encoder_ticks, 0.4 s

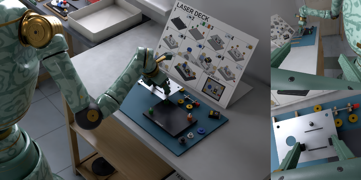R joints -19 32 47 118 73 -102 -138, 310 -580 82, 40 -22 -89, -50 -87 -1, 69. L joints 48 36 -42 104 -82 89 -116, 391 42 256, -40 -89 -22, -80 45 -39, 110. Torso joints 296. Base. Camera -965 -903 1195, 72 24 -65, 32 -95 0
1827,2411,2583,3387,2875,890,476,69,2600,2456,1570,3236,1117,3059,728,110,296,0,0,2048

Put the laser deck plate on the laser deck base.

1727,2359,2772,3321,2978,929,268,59,2598,2456,1569,3234,1117,3060,725,110,298,0,0,2048
